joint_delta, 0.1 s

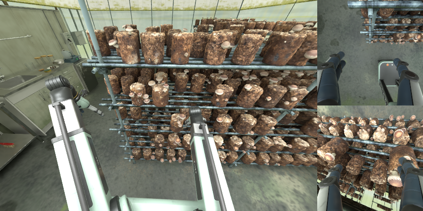R joints 3 97 42 -17 -69 -96, 619 -261 1073, 45 -29 -84, -1 94 -33, 126, tips 0 -75 146, 12 74 147, -12 74 147. L joints 35 121 106 11 -106 56, 495 428 1259, 30 -1 -95, -6 -100 -1, 116, tips 0 65 148, 12 -67 148, -12 -67 148. Torso joints 715. Camera 46 4 1697, 78 3 -63, 4 -100 0

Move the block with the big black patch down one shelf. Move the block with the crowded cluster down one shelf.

R516384473422742545500i500500500 L429519480528560565510t500512496i500492497m500492497
